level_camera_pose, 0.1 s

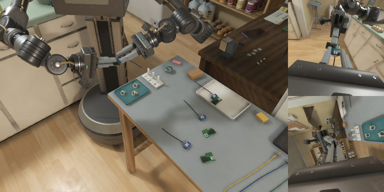R -128 548 699, 88 25 39, -23 97 -10, 6. L -96 547 725, -87 32 -38, -40 -1 92, 29. Camera 1572, -1 73 68, 100 1 0
R468637425588525539477597490006 L476637431413532462460499592029

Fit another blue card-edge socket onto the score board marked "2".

R469637425588525539477597490000 L476637432413531462460499592000
